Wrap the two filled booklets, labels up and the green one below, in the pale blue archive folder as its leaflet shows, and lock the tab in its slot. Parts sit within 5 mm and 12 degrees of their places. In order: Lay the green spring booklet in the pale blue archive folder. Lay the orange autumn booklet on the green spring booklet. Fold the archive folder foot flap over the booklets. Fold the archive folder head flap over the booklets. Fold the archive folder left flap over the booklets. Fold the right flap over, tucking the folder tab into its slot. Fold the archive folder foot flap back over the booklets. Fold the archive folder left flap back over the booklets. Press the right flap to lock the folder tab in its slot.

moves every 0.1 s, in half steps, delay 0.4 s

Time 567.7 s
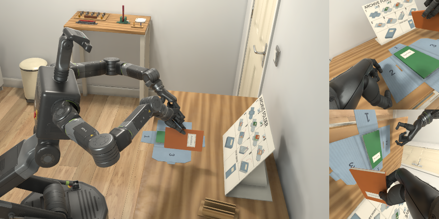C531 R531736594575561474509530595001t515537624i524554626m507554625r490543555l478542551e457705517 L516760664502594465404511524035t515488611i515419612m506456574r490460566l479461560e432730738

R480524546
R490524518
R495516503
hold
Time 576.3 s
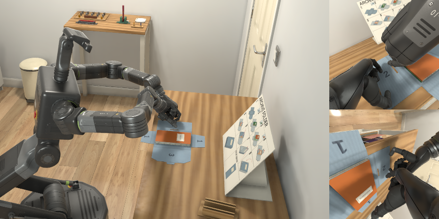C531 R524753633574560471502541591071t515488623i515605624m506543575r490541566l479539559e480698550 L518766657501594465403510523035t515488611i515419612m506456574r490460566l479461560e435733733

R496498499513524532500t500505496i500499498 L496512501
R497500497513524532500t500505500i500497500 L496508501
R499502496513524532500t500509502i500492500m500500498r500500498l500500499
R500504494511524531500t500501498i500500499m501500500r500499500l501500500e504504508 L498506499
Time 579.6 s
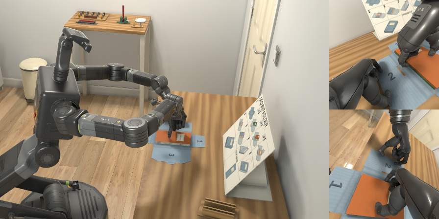C531 R521765628492597477532525592044t515507620i515588621m507543574r490540566l479539560e482708549 L524769659494593464402502521035t515487611i515419612m506456574r490460566l479461560e439733727

hold
Ri501498500 Lt498500501
hold
R497496501i501499500 L496494501
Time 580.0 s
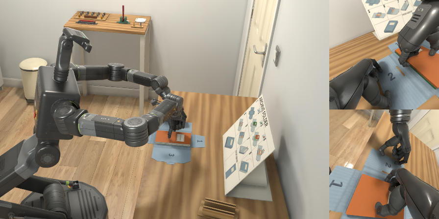C531 R521765628492597476532525591042t515507620i515586620m507543574r490540566l479539560e482707549 L524769659494593464402502521035t515488611i515419612m506456575r490460566l479461560e439733727

R497490503 L494474498
R504474501504500499500i500500499 L477460482503502491500e496478513
R515454494512500496500i500501500 L446458455507506479500t501500499e488478523
R529456482520500492500i499502500 L419472433512508470500
R540474473527500490500 L408486423513510466500
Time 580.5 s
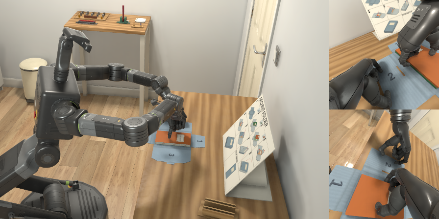C531 R521765627492597475532526591042t515507620i515585620m507543574r490540566l479539560e482707549 L524769659494593464402502521035t515487611i515419612m506456574r490460566l479461560e439733727

R546502471528500490500 L409494424514510465500t501500500
R543518472526500492500 L410498422514510465500
R527524484519500494500 L410498422516510465500
R511524493 L410498422516510465500e516522470
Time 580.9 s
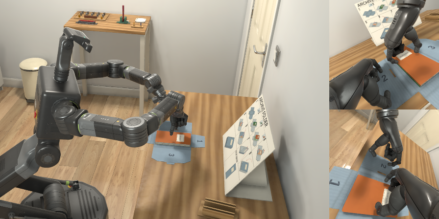C531 R525758626495599484532517593042t515507620i515586620m507543574r490540566l479539560e479708544 L514762650506595469404514525035t514488611i515419612m506456574r490460566l479461560e437730732

R500516500 L421508434512510470500e516524465
R497508501 L440526446510508476500
L465536467507504485500
L486536485
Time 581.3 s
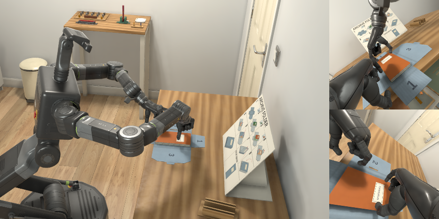C531 R532761622500600499533501595042t515507620i515586620m507543574r490540566l479539560e477713539 L500762637524594476411531532035t515488611i515419612m506456574r490460566l479461560e437734731

L496522499
L499510502
hold
hold
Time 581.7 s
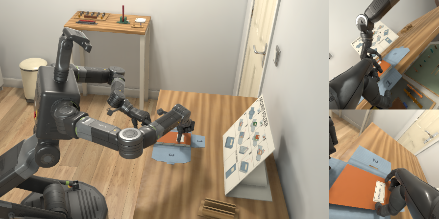C531 R533764622500600500533500595043t515507620i515586620m507543574r490540566l479539560e477714539 L488767626539590481419544539035t515488611i515419612m506456574r490460566l479461560e439741724

L500500500
R497506501 L508504501
R499512502 L519510500
R497512501 L523506499
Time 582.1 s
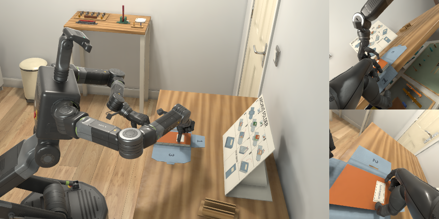C531 R533763622500600500533500595043t515507620i515586620m507543574r490540566l479539560e477714539 L488769626539590481419544540035t515488611i515419612m506456574r490460566l479461560e439742724

R498512499 L523498499
R498512499 L519484500501500503500e509478497
L512474502502500507500e514464496
Ri500501500 L511468499504500512500
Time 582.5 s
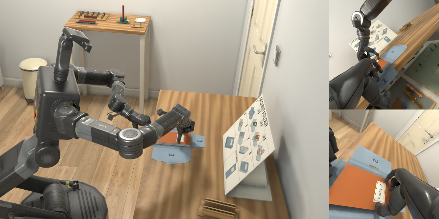C531 R533764622501600500533500595043t515507619i515586620m507543574r490540566l479539560e477714539 L490770626539590481419543540035t515488611i515419612m506456575r490460566l479461560e439742723

L511466497508500515500
L520464498509500518500
L526462498509500518500
L534462499508500515500
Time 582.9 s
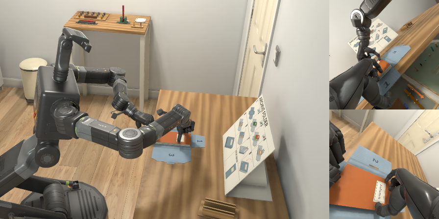C531 R533764622501600499533500594043t515507619i515586620m507543574r490540566l479539560e478715539 L494767626535592483417539540035t515488611i515419612m506456574r490460566l479461560e441737722

L541464497504500512500
Ri500501501 L547468497
Rt499500500 L551476498501500503500
L555486499e509484478
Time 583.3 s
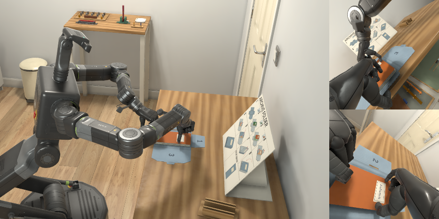C531 R533764622501600499533500594043t515507619i515586620m507543575r490540566l479539560e478714539 L497762625526596488414528542035t515488611i515419612m506456574r490460566l479461560e444730719

L551494498
L521490501t499499500
L484478503
Rt499500500i500502500 L444472509503496497500
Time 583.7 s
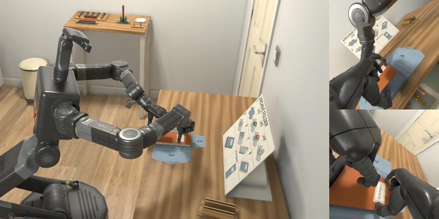C531 R533764622501600500533500594043t515507619i515586620m507543575r490540566l479539560e478715539 L507756624521597490413524543035t515488611i515419612m506456574r490460566l479461560e447724715

L420478511507494498500
L405492513511490497500e492480516
L402502516513488498500e495480509
L401508518513488498500t501500500e499482504
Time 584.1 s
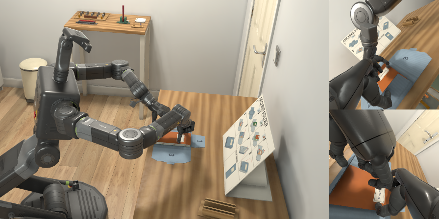C531 R533764622501600500533500594043t515507619i515586620m507543574r490540566l479539560e478715539 L509754624522597490413524543035t515488611i515419612m506456575r490460566l479461560e447722713

Ri500502500 L403510518513488498500e502486494
L412512517513488498500e503486491
L423508515513490500500
L442506510510492501500
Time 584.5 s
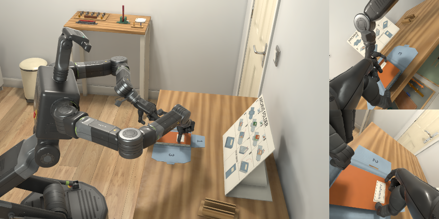C531 R533764622501600500533500594043t515507619i515586620m507543575r490540566l479539560e477714539 L489753628525597499410523538035t515487611i515419612m506456575r490460566l479461560e446718717

Ri500502500 L462504506506494500500
R497512501 L482502504
hold
hold
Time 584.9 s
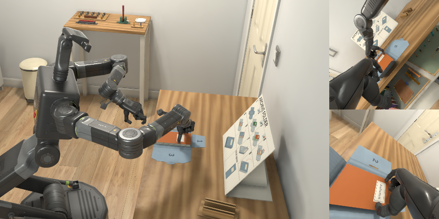C531 R533764622501600500533500594043t515507619i515587620m507543574r490540566l479539560e477714539 L476754631526596507408522533035t515487611i515419612m506456575r490460566l479461560e446716716

hold
hold
Ri500502501 Lt514493503i500493502m500500505r500500501
Lt540474501i502471504m498489531r500502514l500501506
Lt552453489i504450494m497446550r497477546l497492529
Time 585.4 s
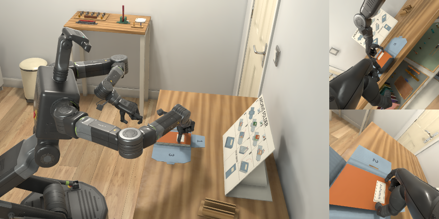C531 R533764622501600500533500594043t515507619i515587620m507543575r490540566l479539560e478714539 L473755632526596510408521532035t515487611i515419612m506456575r490460566l479461560e447716714

Lt540437472i510451484m498403528r493425548l487458543
Lt508435463i509470483m500404494r493396512l480425524
Rt499501500 Lt491454470i507488490m502442476l482430499
Lt483475484m501487491r500473487l494466489
Rt500501500 Lt490494499i502503504m500508507r500498499l500491493
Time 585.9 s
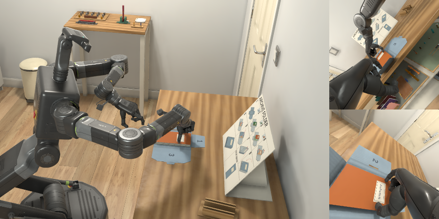C531 R533764622501600500533500594043t515507619i515587620m507543575r490540566l479539560e478714539 L473755632525596510408521532037t563455609i517378612m503427621r489453601l479459580e447716714

Lt492506510i502509509m500552522r501523514l502505503
Rt500502500 Lt488514517i502522517m501596498r504575510l508541511
Lt480519516i502525517m501593456r507597472l516574488
Lt480516510i501518511m500555442r506571441l516566460
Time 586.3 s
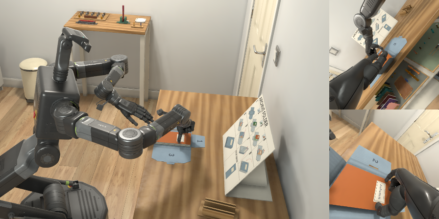C531 R533764622501600500533500594043t515507619i515587620m507543574r490540566l479539560e477714539 L473755632525596510408521532031t563400574i526358598m504349605r483360602l459386593e447716714

Ri500502500 Ll514532455
Lt493503500i500506503
Lt498503501i500504502m500500493r500499494l501500493
L500502500m500499495l500500497
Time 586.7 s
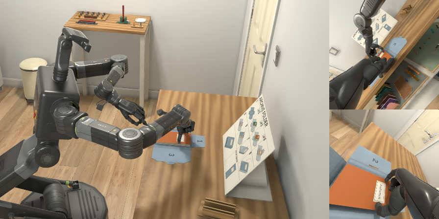C531 R533764622501600500533500594043t515507619i515587620m507543574r490540566l479539560e477714539 L473755632525596510408521532000t547411591i529378615m505447607r487437613l465431603e447716714

Ri500501500 L500522500t500502501l500499496
L504542499l500499497
L517544499
L530534499
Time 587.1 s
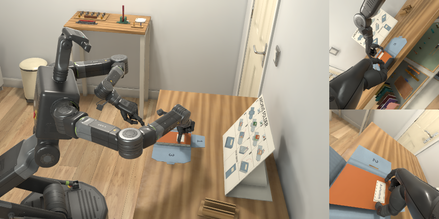C531 R533764622501600500533500594043t515507619i515587620m507543575r490540566l479539560e477714539 L473755632525596510408521532000t533420594i529389621m505461567r490462560l478463558e447716714

L534534501
L530538499500500500500e500516500
Ri500500501 L525528500
Ri500500501 L523510499
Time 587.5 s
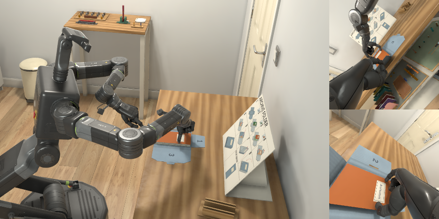C531 R533764622501600500533500594043t515507619i515588620m507543575r490540566l479539560e478714539 L474761631525596510408521532000t533422595i529390621m505460564r490462559l478462555e447720714

Ri500499500 L522496499
L522492499
Rt499501500 L521488501
L519488500
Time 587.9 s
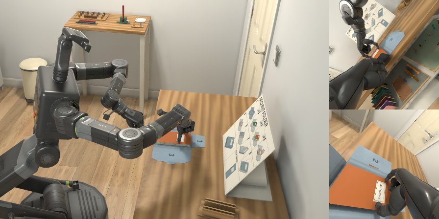C531 R533764622501600500533500594043t515507619i515587620m507543574r490540566l479539560e478714539 L481768631525596510408521532000t533422595i529390621m505460564r490462559l478462555e447723714

L515484501
L511482499i499496499
Rt500501500 L515480501
L522482499i500496499
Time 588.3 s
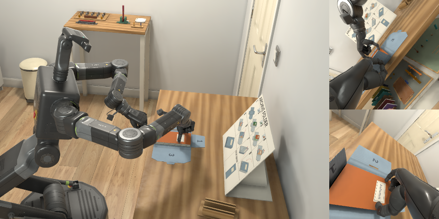C531 R533764622501600500533500594042t515508619i515587620m507543574r490540566l479539560e478714539 L485767631525596510408521532000t533422595i529393622m505460564r490462559l478462555e447722714

L532490500i500496498
L536500499
L534510501i500496498
L525514500i500497499e502504494
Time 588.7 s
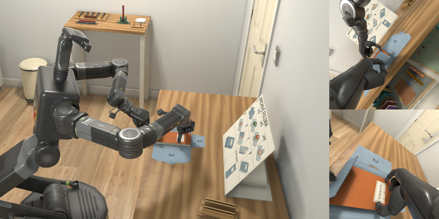C531 R533764622501600500533500594042t515508619i515587620m507543575r490540566l479539560e478714539 L488764630525596510408521532000t533422595i529392622m505460564r490462559l478462555e447720713

L515516501e501504496
Rt499501500 L504514501
Ri500499501 L494512500i500501500
L489508501i500501501
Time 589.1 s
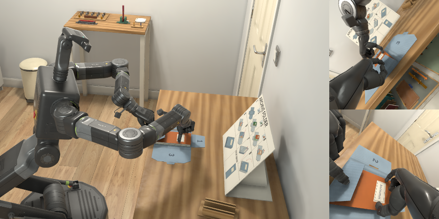C531 R533764622501600500533500594042t515508619i515587620m507543575r490540566l479539560e478714539 L494764630525596510408521532000t533422595i529389621m505460564r490462559l478462555e447721712

Li500503501
Ri501499501 L495500503
Rt499500500
Li501505502
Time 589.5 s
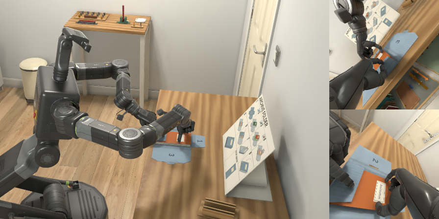C531 R533764622501600500533500594042t515508619i515587620m507543574r490540566l479539560e478714539 L495767630525596510408521532000t533422595i529387620m505460564r490462559l478462555e447722712

hold
Rt500504495i500495492 L496500501
Rt500505493i501491487 L491500501i500506503
Rt501505492i500496492 L489500501i500507503
R497504501t501504493i500497494 Li500508503
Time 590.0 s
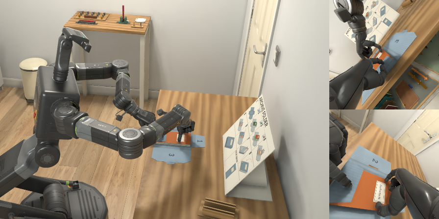C531 R533764622501600501533499594042t515508619i515586621m507543574r490540566l479539560e477714539 L495767630526596510408521532000t533422595i529387620m505460564r490462559l478462555e447722712

R496488501t501504495 L493502502i500507503
R496468499t500502501i500498499 L493510502i500508503
R492460480500498500500t501507500i501493498m500500497r500500498l500500498 L493512502
R482470448502496501500t500501499i500498499m499500500r501500500l500500499
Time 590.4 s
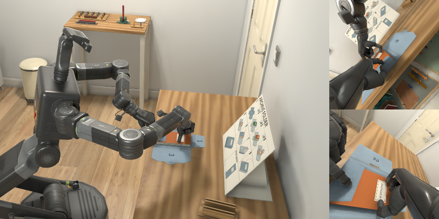C531 R533766622500600500533500594033t515513611i516579610m507543575r490540566l479539560e478715539 L494767630526596510408521532000t533422595i529387620m505460564r490462559l478462555e447722712

R475488418503496499500t501505497i501496498m500500498r500500499l500500498e459502438
R470500406503496499500t500498498i499504501m500500501r500500501l500500501e448508428 Li501510503
R468506405503494499500m500500501e443510430 L497508501i501511504
R468510405504494501500 Li501512504
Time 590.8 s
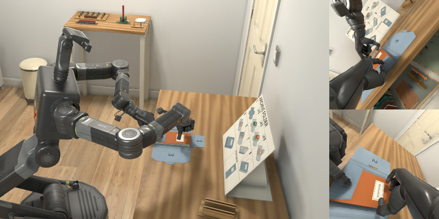C531 R532761619500600500532500595025t516518609i516574607m507543573r490540565l479539559e477714538 L493768630527596509408523532000t533422595i529386620m505460564r490462559l478462555e447723713

R470508406504494501500i500501500 Li501514504
R470510406502494501500 Li500514504
R473516415502494501500 Li500515504
R477526431502496501500
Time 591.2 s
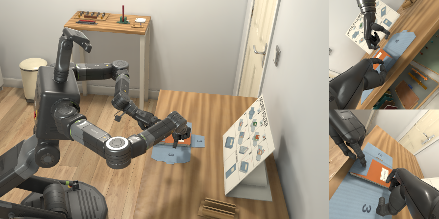C531 R526761601502600502529498596027t516518607i516577608m506543574r490540566l478539559e467715525 L494768630527596509408523531000t533422595i529386620m505460564r490462559l478462555e447724713

R485532455
R492530479500498500500 Li501514504
R497520497
R497508501 Li501515505
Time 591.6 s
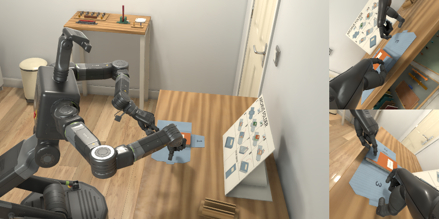C531 R521765582501600505525495597028t516517607i516577608m506543574r490540566l478539560e453718513 L494768630527596509408523531000t533422595i529388620m505460564r490462559l478462555e447723713

Li500515505
hold
Li500516505
R497498503 Li500517505
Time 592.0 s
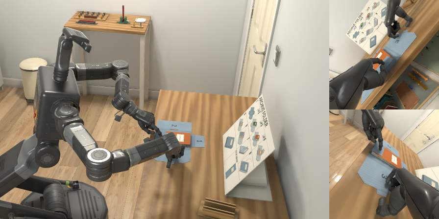C531 R520769580501600505524495597028t516517607i516577608m506543574r490540566l478539560e452719512 L494768630527596509408523531000t533422595i529388620m505460564r490462559l478462555e447723713

R496504505
R494510511 Li499517505
R495510515 Li499517505
R497502520
R499498516496500501500 Li499517505
R499496510491500501500t501500500 Li499517505
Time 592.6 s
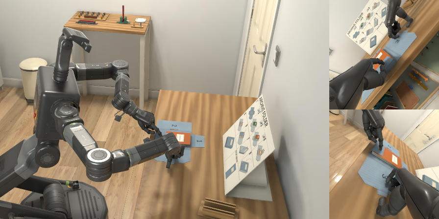C531 R519770580501600505524495597028t516517607i516577608m506543574r490540566l478539560e452719512 L494768630528596509408524531000t533422595i529389621m505460564r490462559l478462555e447723713

R499492508489500503500
R499490508487500502500 Li500517504
R499490510486500504500 Li500516504
R497492509487500502500
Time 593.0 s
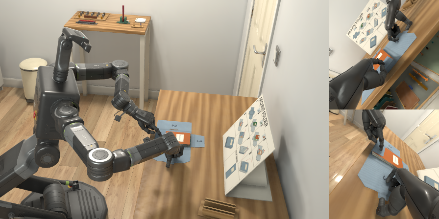C531 R519771582501600503524497597029t515516607i516577607m506543574r490540566l478539560e453719513 L494767630528596509408524531000t533422595i529390621m505460564r490462559l478462555e447723713

R496494499498500499500
R496500488509500497500
R496504486518500496500
R499508491518500496500
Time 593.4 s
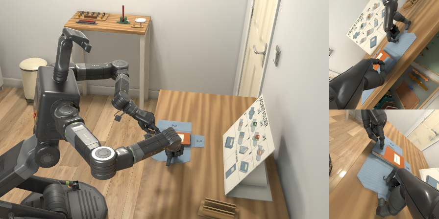C531 R519770583499600494524506597029t516516607i516577607m506543574r490540566l478539560e456718515 L494767630528596509408524531000t533422595i528391622m505460564r490462559l478462555e447723713

R499504504513500498500
R500500513 Li500515503
R499498515496500501500
R499496508489500503500
